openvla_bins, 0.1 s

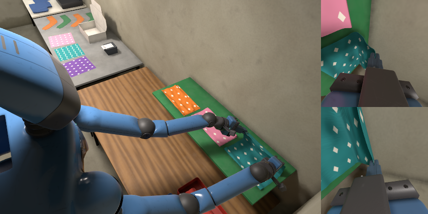R 557 265 1054, 74 0 67, 42 -79 -46, 2. L 438 123 1190, 89 27 36, 42 -79 -45, 2. Base. Camera 1348, 2 -70 -72

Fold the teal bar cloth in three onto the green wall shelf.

121 132 126 124 125 131 0 121 132 126 126 124 131 1 128 128 128
